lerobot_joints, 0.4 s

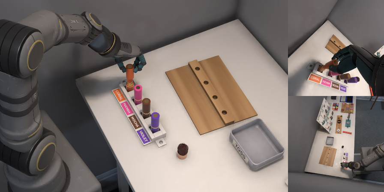R joints -24 4 7 129 -55 38 98, 420 127 108, 0 0 -100, 91 -41 0, 16, tips 13 25 104, 20 54 105, 5 53 105. Torso joints 501. Base. Camera -61 -569 1107, 36 48 -80, 80 -60 1
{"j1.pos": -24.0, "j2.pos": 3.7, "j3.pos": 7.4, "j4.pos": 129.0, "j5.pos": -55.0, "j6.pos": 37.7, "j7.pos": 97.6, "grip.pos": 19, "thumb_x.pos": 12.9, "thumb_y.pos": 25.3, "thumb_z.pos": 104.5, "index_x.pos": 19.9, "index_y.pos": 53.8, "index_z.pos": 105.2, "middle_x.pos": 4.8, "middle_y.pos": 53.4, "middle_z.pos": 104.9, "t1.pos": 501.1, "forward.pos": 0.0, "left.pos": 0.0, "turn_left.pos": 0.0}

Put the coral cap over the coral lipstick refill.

{"j1.pos": -24.6, "j2.pos": 7.7, "j3.pos": 6.9, "j4.pos": 130.3, "j5.pos": -61.8, "j6.pos": 35.2, "j7.pos": 105.6, "grip.pos": 1, "thumb_x.pos": 13.9, "thumb_y.pos": 36.3, "thumb_z.pos": 101.4, "index_x.pos": 19.3, "index_y.pos": 49.2, "index_z.pos": 104.1, "middle_x.pos": 4.7, "middle_y.pos": 47.8, "middle_z.pos": 102.6, "t1.pos": 501.1, "forward.pos": 0.1, "left.pos": 0.0, "turn_left.pos": 0.0}
